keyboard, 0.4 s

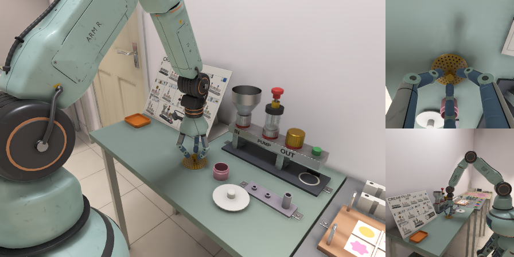R 4 480 707, 1 100 1, 95 -1 32, 31, tips 0 -23 147, 21 12 146, -20 11 146. Base. Camera 519, 0 48 88, 100 0 0

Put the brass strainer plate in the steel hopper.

> f3 x6 thumb 0 6 0 index -4 -2 0 middle 4 -2 0
